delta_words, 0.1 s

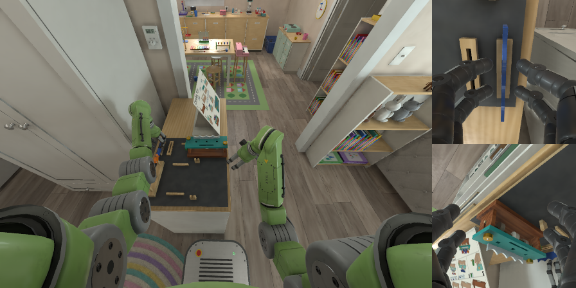R 107 583 382, -24 91 35, -71 8 -70, 100, tips 18 -58 147, 18 58 147, -18 58 147, -18 -58 147. L -348 667 527, 0 100 0, -100 0 1, 26, tips 18 21 146, 18 -21 146, -18 -21 147, -18 21 146. Base. Camera 746, -1 78 62, 100 1 0

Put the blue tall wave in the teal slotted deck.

R right 0 open 1t500500500i500501500m500500500r500500500 L down 22 tipaway 0 open 1i500499501m500500500r500500500 B500500500
